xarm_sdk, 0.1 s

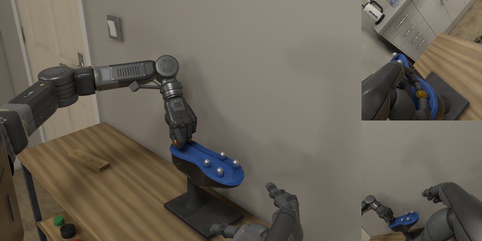R 463 -98 356, -21 95 -22, 93 27 25, 96, tips 15 -12 123, 21 106 124, 4 106 125, -13 107 122, -28 104 102. L 465 418 204, 0 -1 -100, -10 100 -1, 4, tips 18 -33 106, 18 -60 108, 6 -44 64, -10 -42 57, -22 -41 52. Base. Camera 246 -622 785, 20 88 -43, 97 -24 -6
right.set_servo_cartesian([462.6, -98.5, 355.9, 131.7, -70.6, 152.5])
right.set_gripper_position(850)
right.move_thumb(15.0, -12.0, 123.1)
right.move_index(21.1, 105.7, 124.2)
right.move_middle(4.0, 106.3, 125.3)
right.move_ring(-12.5, 106.7, 121.6)
right.move_little(-28.1, 104.4, 102.2)
left.set_servo_cartesian([465.3, 417.6, 204.3, -179.3, 0.1, -174.5])
left.set_gripper_position(37)
left.move_thumb(17.9, -32.8, 106.1)
left.move_index(18.2, -59.6, 107.6)
left.move_middle(6.2, -44.4, 64.0)
left.move_ring(-10.1, -41.7, 57.2)
left.move_little(-21.6, -41.1, 51.8)
base.move(0.0, 0.0, 0.0)

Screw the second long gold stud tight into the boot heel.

right.set_servo_cartesian([462.9, -98.4, 355.8, 131.5, -70.6, 152.7])
left.set_servo_cartesian([465.5, 417.8, 203.6, -180.0, 0.0, -173.0])
left.set_gripper_position(36)
left.move_thumb(17.9, -31.8, 106.1)
left.move_index(18.1, -60.6, 107.6)
left.move_middle(6.2, -43.4, 64.0)
left.move_ring(-9.2, -40.7, 57.2)
left.move_little(-21.1, -40.8, 52.5)
base.move(0.1, 0.0, 0.0)
